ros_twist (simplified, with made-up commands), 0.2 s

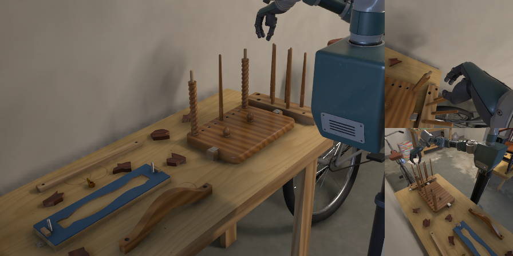R 566 -350 1120, 11 -2 -99, 97 -23 11, 21, tips 15 29 124, 23 65 126, 6 65 125, -10 41 66, -21 39 60. Base. Camera -337 947 1558, 63 -63 -46, -72 -69 -5

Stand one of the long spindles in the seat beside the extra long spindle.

twist: {linear: {x: -0.043, y: -0.161, z: -0.074}, angular: {x: -0.01, y: 0.00, z: -0.02}}
gripper: {position: 0.021}
thumb: {thumb_x: 0.000, thumb_y: 0.000, thumb_z: 0.000}
index: {index_x: 0.000, index_y: 0.000, index_z: 0.000}
middle: {middle_x: 0.000, middle_y: 0.000, middle_z: 0.000}
ring: {ring_x: 0.000, ring_y: 0.000, ring_z: 0.000}
little: {little_x: 0.000, little_y: 0.000, little_z: 0.000}
cmd_vel: {linear: {x: 0.000, y: 0.000}, angular: {z: 0.00}}
